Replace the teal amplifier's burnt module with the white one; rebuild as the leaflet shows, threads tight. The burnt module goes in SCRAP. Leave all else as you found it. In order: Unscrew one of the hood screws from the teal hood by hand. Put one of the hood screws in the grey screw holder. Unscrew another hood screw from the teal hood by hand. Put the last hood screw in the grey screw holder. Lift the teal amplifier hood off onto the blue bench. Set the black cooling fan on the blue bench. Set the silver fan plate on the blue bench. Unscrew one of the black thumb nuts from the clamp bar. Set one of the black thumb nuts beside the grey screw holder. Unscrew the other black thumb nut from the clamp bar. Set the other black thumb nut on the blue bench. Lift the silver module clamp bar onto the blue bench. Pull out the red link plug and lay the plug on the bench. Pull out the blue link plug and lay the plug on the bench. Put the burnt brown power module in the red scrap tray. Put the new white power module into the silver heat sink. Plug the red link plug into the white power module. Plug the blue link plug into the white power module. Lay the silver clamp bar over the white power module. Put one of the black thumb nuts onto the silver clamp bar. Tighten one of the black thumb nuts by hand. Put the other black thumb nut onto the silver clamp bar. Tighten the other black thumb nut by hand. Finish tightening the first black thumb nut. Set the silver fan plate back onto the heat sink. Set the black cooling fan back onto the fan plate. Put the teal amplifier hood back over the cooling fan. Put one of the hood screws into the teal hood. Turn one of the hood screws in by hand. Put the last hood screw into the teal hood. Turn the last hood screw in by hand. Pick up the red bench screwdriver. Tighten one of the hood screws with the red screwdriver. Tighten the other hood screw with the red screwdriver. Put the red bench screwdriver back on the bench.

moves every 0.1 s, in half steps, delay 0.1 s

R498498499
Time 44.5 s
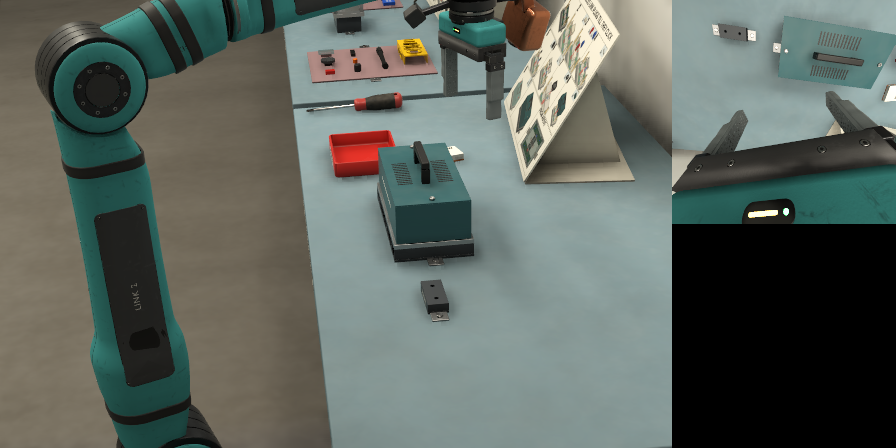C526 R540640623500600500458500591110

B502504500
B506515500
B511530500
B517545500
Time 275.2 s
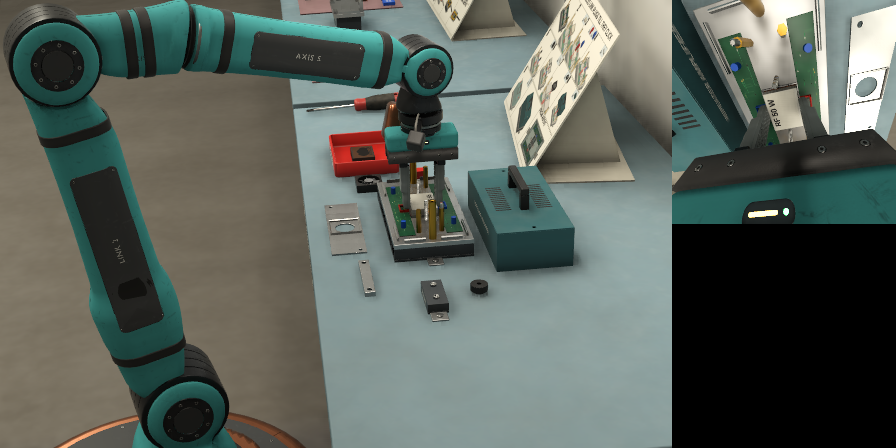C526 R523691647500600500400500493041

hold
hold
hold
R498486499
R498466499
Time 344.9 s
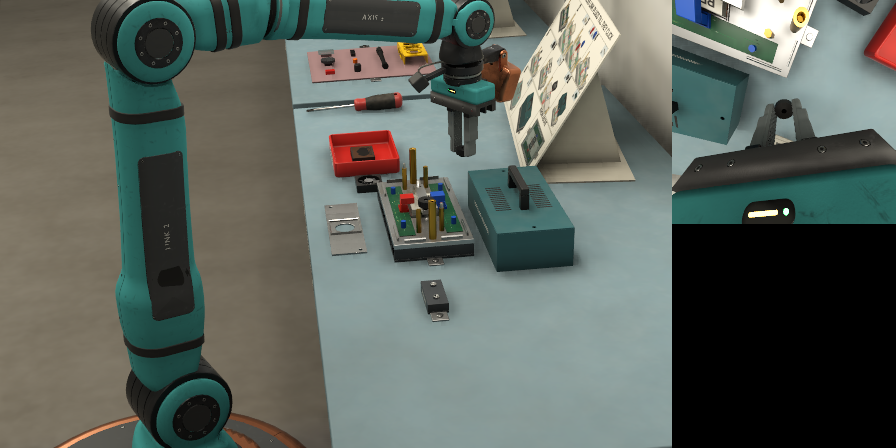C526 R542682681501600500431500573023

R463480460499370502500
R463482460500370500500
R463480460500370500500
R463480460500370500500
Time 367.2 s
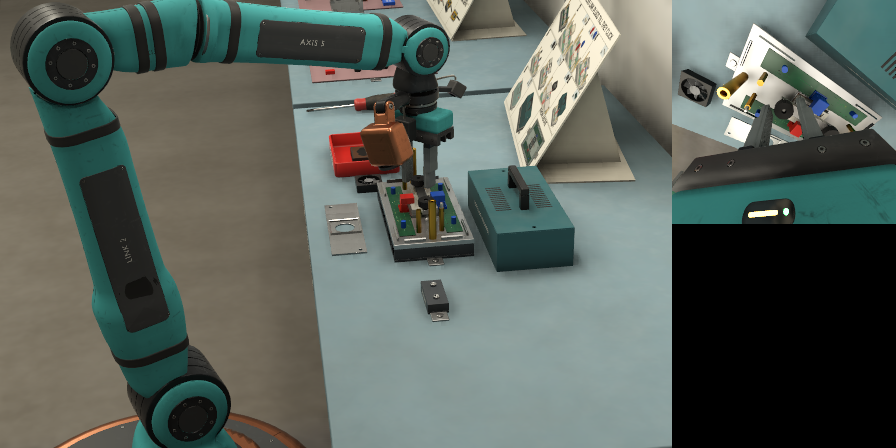C526 R522686658500600500581500442034

R498498499501364498500
R498498499501362498500
R498498499501362498500
R498498499500362500500
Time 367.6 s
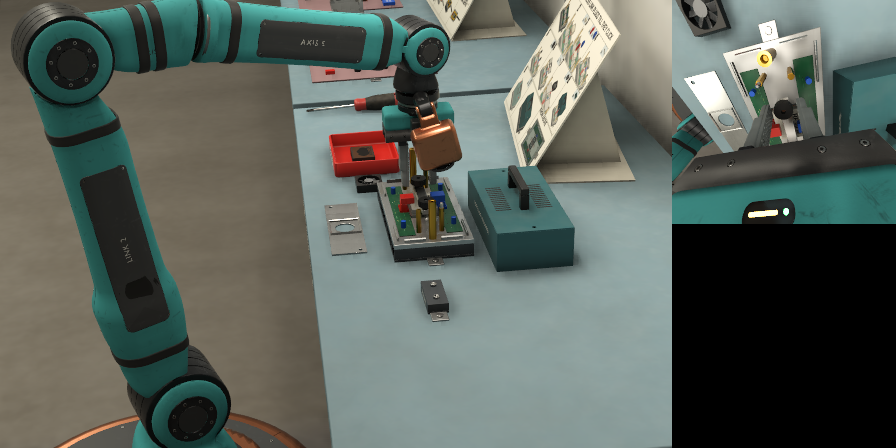C526 R522686658500600500598500518034

R498498499500362500500
R498498499500362500500
R498498499501362498500
R498498499501362498500
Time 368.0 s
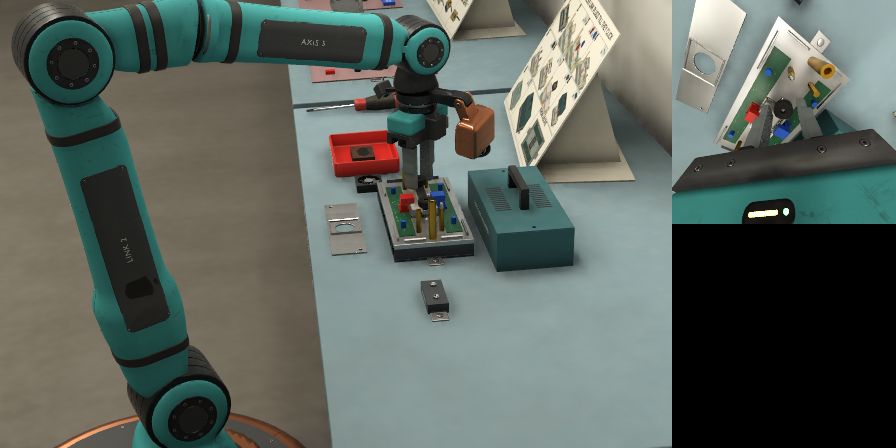C526 R522686658499600500553500585034

R498498499501362498500
R498498499500362500500
R498498499500362500500
R498498499500362500500
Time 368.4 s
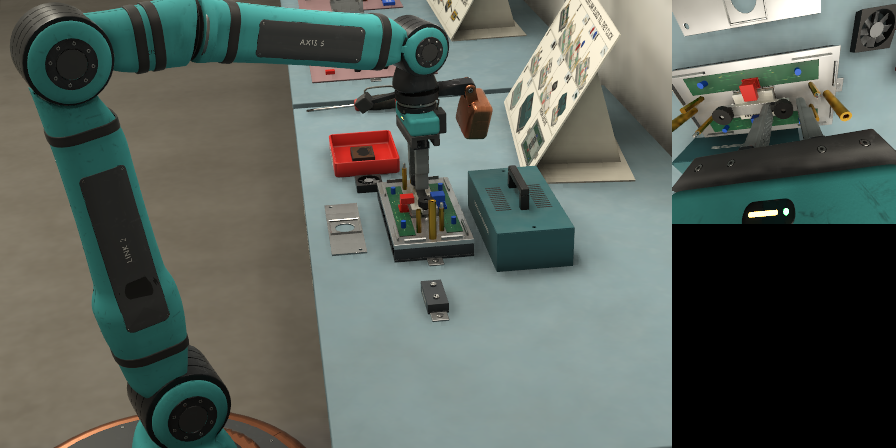C526 R522686658500600500473500596034

R498498499500362500500
R498498499500362500500
R498498499500362500500
R498498499500364500500
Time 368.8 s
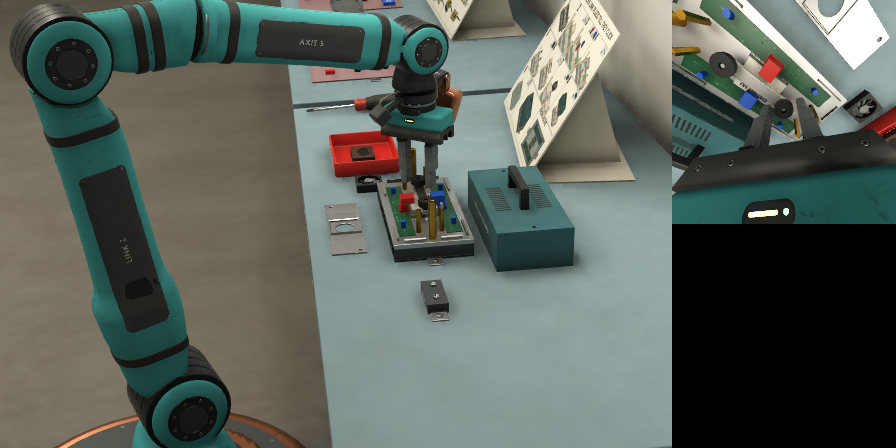C526 R522686658500600500411501546034

R498498499499364502500
R498498499499362502500
R498498499499362502500
R498498499500362500500
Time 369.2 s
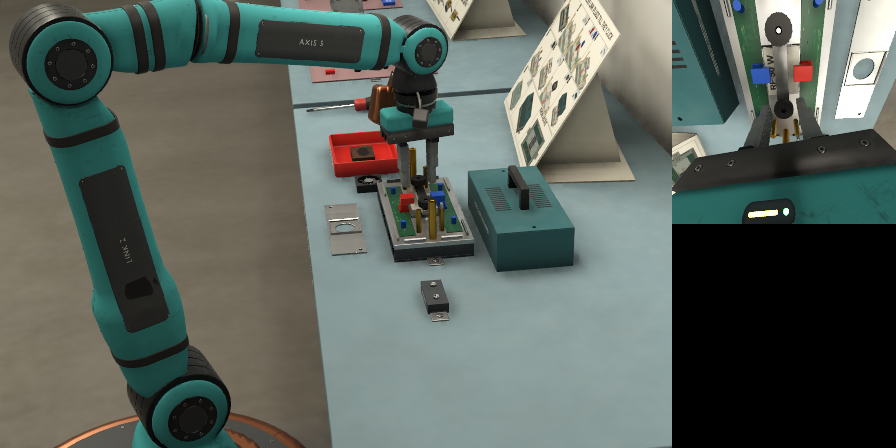C526 R522686658500600500406500466034

R498498499500362500500
R500498500500372500500
R500498500499412502500
hold
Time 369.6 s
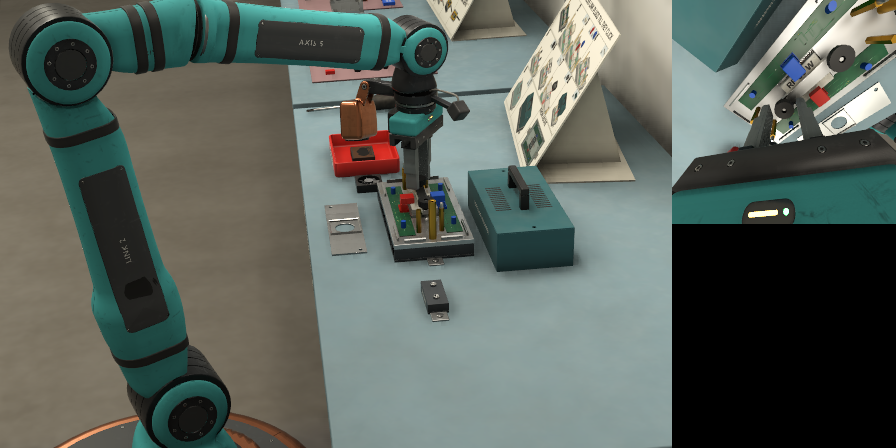C526 R522686658500600500461500408034

hold
hold
R498498499500502500466
hold
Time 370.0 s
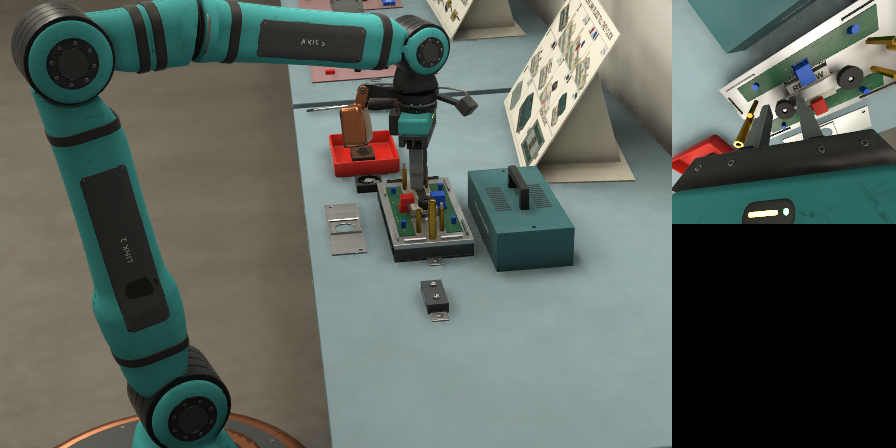C526 R522686659500600500479500402034

hold
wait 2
R498498499501528498500
R498498499501572498500
R498498499501614498500
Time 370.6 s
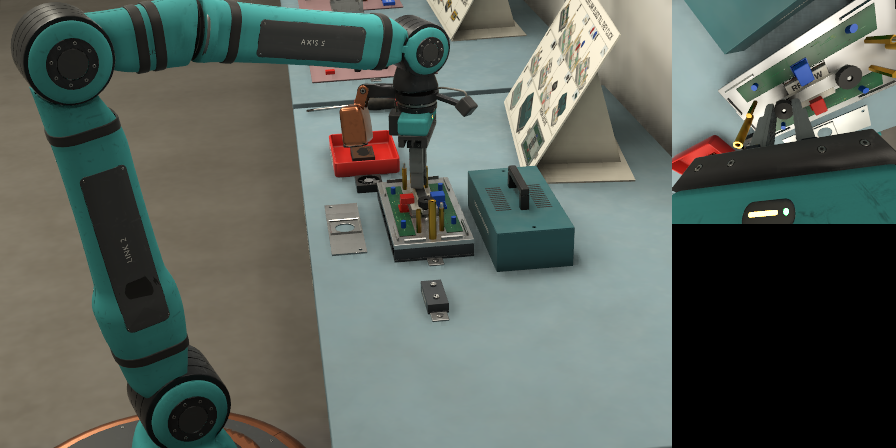C526 R522686658500600500476500403023

R498498499501634498500
R500498500501638498500
R499498502501638498500
R499498502501638498500
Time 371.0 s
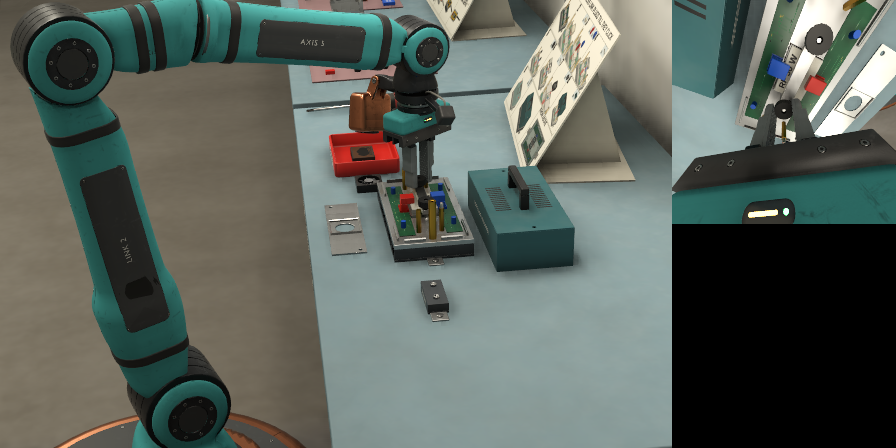C526 R522686658500600499418499443023

R499498502501638498500
R500498500501638498500
R500498500501636498500
R500498500501636498500
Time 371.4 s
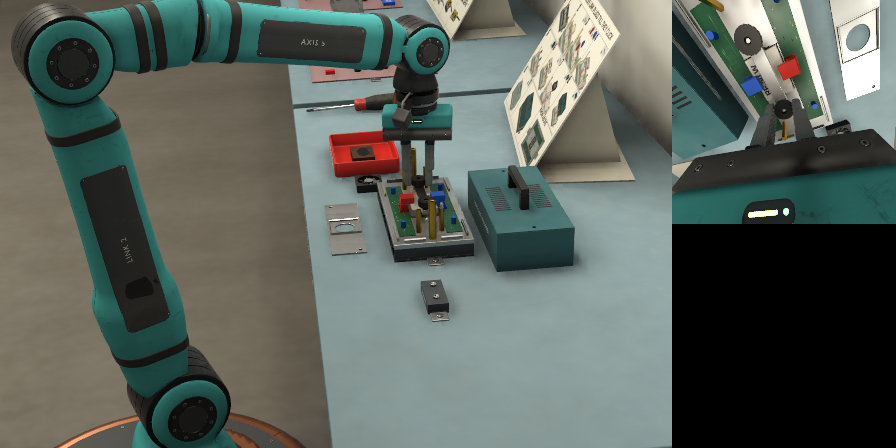C526 R522686658499600499402500522023

R500498500501638498500
R500498500501638498500
R500498500499638497500
R500498500499638497500
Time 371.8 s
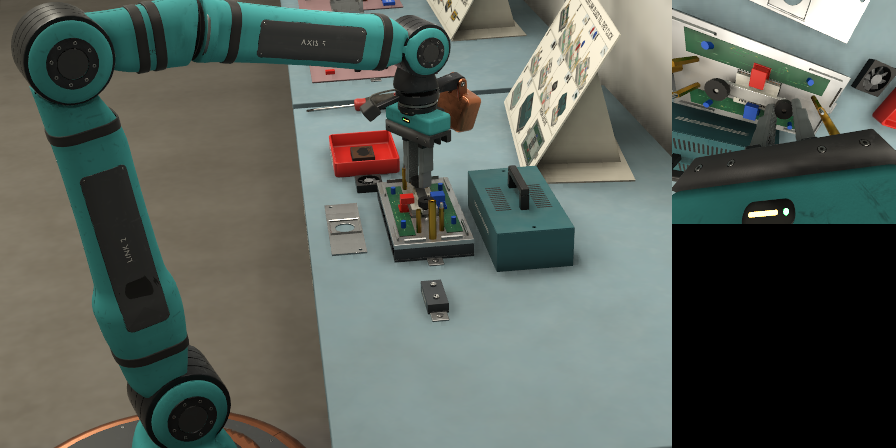C526 R522686658499600500450499587023

R500498500499638497500
R498498499501638498500
R498498499500638500500
R498498499500638500500
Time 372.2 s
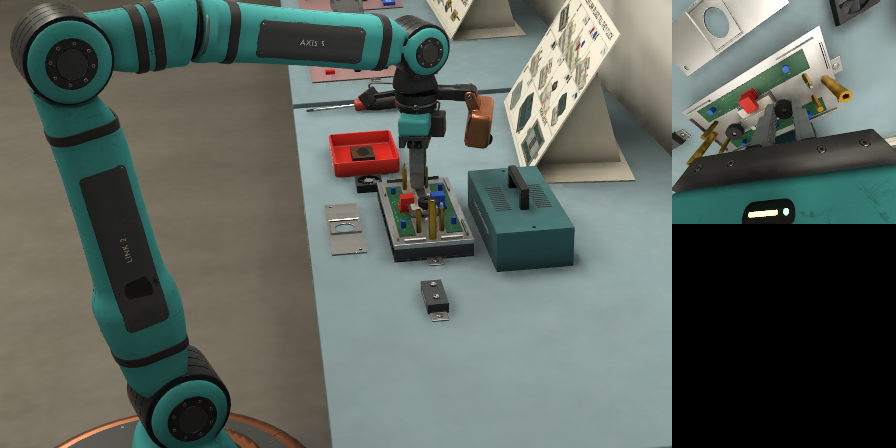C526 R522686658500600500530500596023

R500498500500638500500
R500498500500638500500
R500498500500638500500
R500498500500638500500
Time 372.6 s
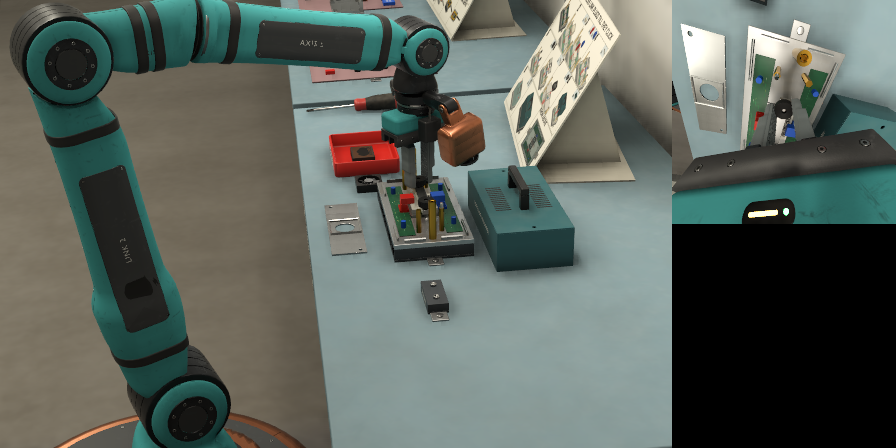C526 R522686658500600501590500543023

R500498500500638500500
R500498500500638500500
R500498500500636500500
R500498500500608500500
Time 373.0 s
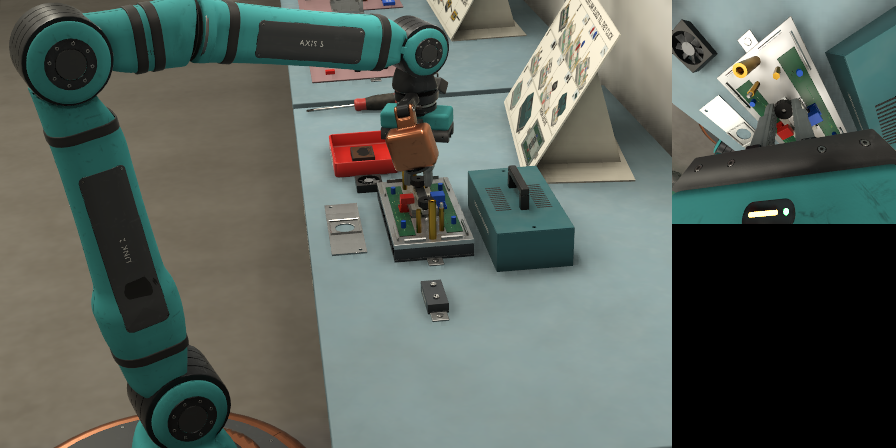C526 R522686658500600500593500462022

R500498500500564500500
hold
hold
R500498500500500500500
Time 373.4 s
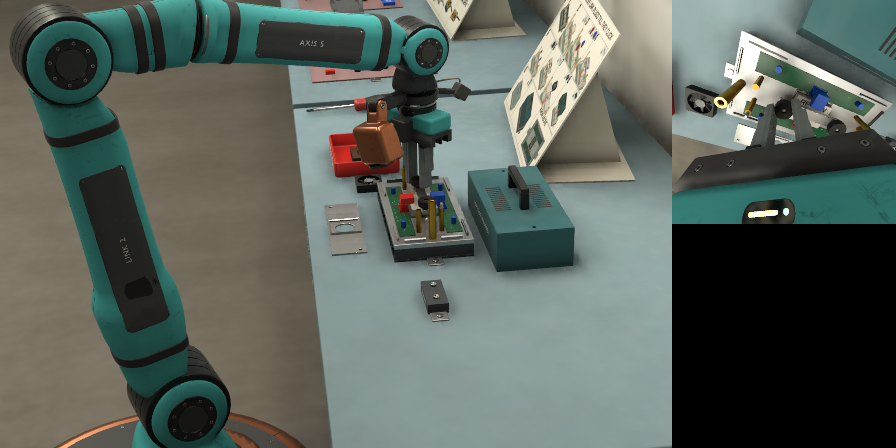C526 R522686658500600500564500423022

R498498499
hold
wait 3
R498498499500500500512
hold
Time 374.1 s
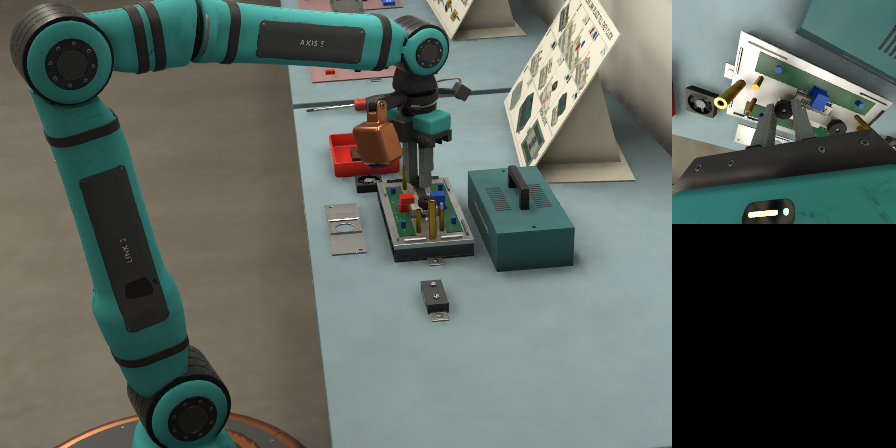C526 R522686658500600500564500423026

hold
hold
R498498499500478500500
R498498499500436500500
R500498500500394500500
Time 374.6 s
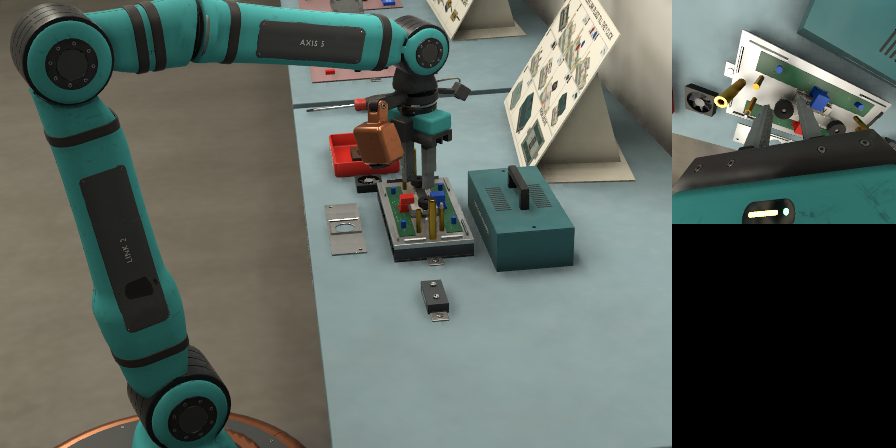C526 R522686658500600500568500427034

R500498500500370500500
R500498500500364500500
R498498499500362500500
R498498499501362498500
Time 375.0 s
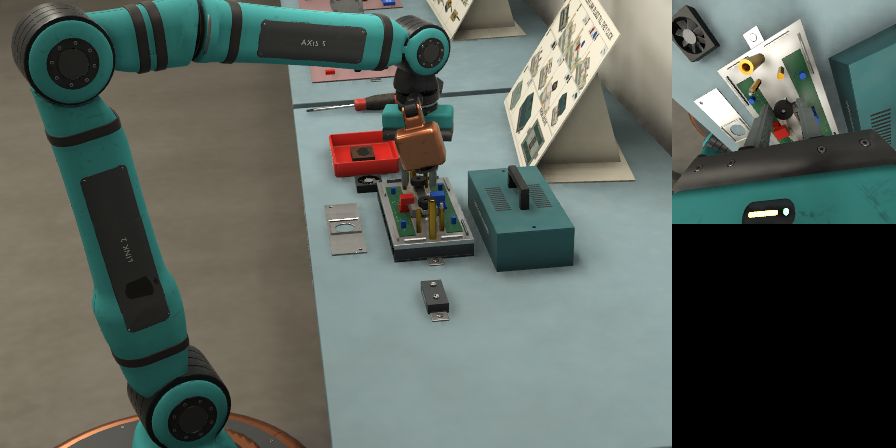C526 R522686658499600500600500493034

R498498499501362498500
R498498499501362498500
R498498499500362500500
R498498499500362500500
